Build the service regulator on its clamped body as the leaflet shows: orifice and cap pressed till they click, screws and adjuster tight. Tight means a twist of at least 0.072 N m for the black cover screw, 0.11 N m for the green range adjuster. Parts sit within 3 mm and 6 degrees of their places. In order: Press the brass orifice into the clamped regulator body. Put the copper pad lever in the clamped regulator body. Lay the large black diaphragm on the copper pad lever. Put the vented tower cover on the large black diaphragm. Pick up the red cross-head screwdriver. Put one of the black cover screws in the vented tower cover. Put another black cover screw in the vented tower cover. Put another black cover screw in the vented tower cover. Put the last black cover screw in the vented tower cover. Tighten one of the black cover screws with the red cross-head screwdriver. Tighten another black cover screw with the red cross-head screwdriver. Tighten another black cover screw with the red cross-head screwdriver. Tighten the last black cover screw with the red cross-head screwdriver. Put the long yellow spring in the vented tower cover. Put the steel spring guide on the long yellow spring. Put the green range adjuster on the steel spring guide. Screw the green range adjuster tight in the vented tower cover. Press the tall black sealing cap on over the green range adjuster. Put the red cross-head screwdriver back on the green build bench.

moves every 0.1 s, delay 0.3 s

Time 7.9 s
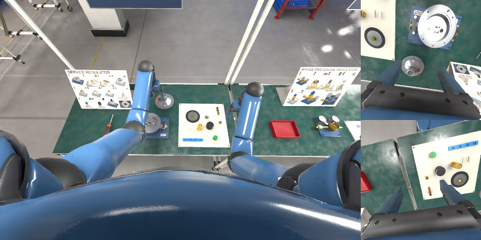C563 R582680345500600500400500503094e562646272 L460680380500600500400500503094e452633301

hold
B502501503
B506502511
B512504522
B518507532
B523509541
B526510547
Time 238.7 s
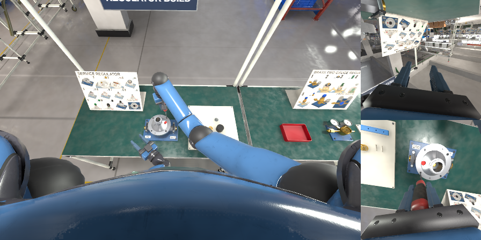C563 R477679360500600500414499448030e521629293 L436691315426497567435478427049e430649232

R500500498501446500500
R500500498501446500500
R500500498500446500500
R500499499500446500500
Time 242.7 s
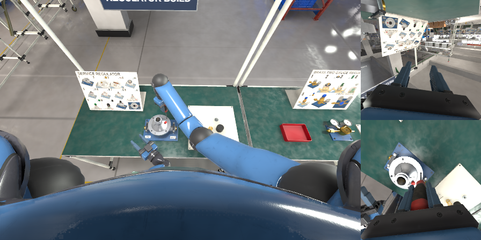C563 R478680359500600500567500574030e522630292 L435691316426497567435478427049e430649232

R501496500500477499500
R501497501500457499500
R500499501500448500500
R500500501500446500500
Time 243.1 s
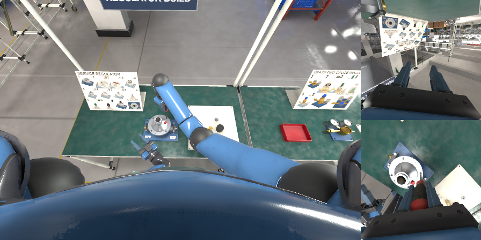C563 R478679359500600500555500584030e522630292 L436691315426497567435478427049e430649232

R500500501500446500500
R500499501500446500500
R500499501500446500500
R499499501500446500500
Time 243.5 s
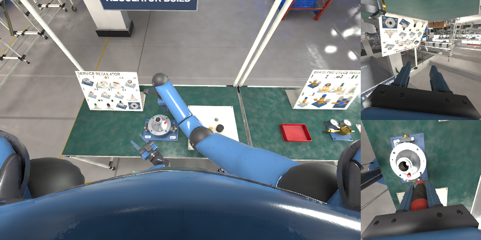C563 R478679359500600500476500597030e522630293 L435691315426497567435478427049e430649232

R499499501500446500500
R499499500500446500500
R499500500500446500500
R498500500500446500500
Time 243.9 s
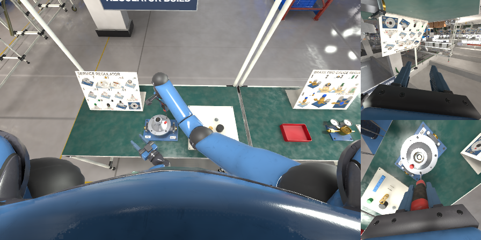C563 R478679360500600500412500548030e522629293 L435691315426497567435478427049e430649232

R498499500500446500500
R499499499500445500500
R499499499500445499500
R499500499500446499500
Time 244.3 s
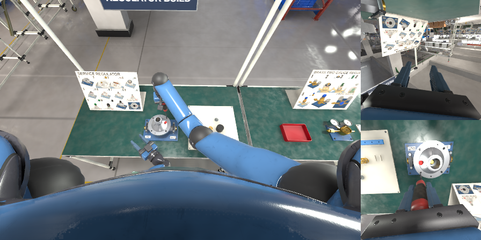C563 R477679360500600500405500468030e521629293 L435691315426497567435478427049e430649232

R499499499500446500500
R500499498500446500500
R500500498500446500500
R500500498500446500500
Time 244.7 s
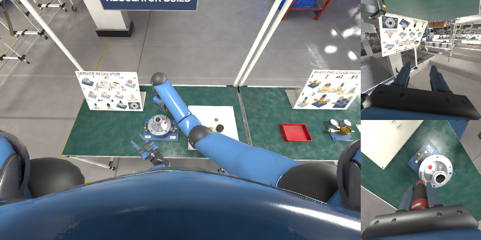C563 R477679359500600500461500408030e521629293 L436691315426497567435478427049e430649232

R500499499500446500500
R501499499500446500500
R501499499500446500500
R501500499500449500500
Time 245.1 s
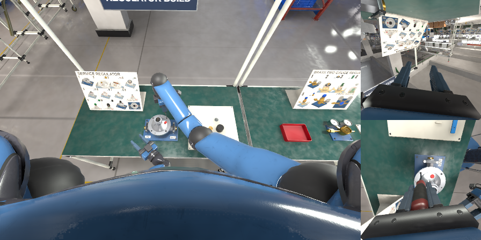C563 R477679359500600500541500409030e521629293 L435691315426497567435478427049e430649232

R501503499500469500500
R500506499500493500500
R500504500500519500500
R499503500500540500500
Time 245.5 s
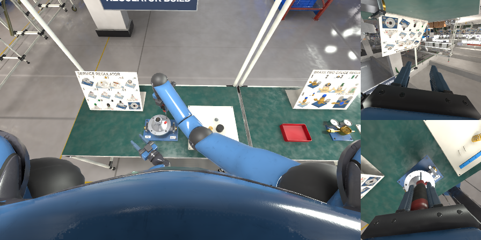C563 R477679358500600500589500455030e521630292 L436691315426497567435478427049e430649232

R499503500499549501500
R499502501499550501500
R499502501499550501500
R499502500500550500500
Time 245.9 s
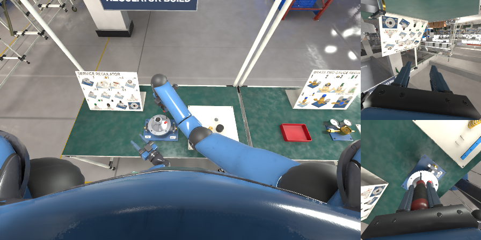C563 R477680359500600500550500413030e521629293 L435691316426497567435478427049e430649232

R499502500500551500500
R500502501500551501500
R500502501500550501500
R500502501500550501500
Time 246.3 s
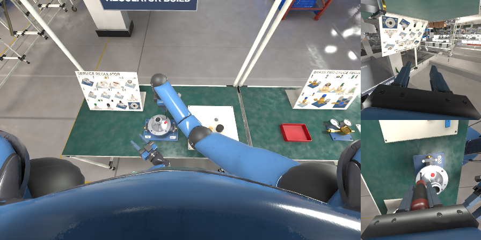C563 R477680359501600500486500401030e521629293 L435691316426497567435478427049e430649232

R500502501500550501500
R501502501500550501500
R501502501500550501500
R501502501500551501500
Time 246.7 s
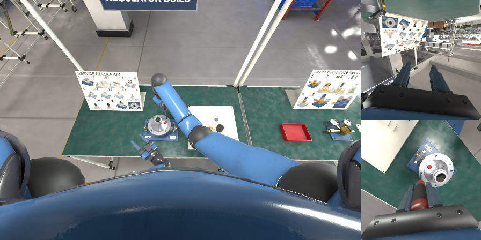C563 R477680360501600500422500438030e521629294 L435691316426497567435478427049e430649232

R501502501500551500500
R501502500501547500500
R501502500501530500500
R500502501501512501500
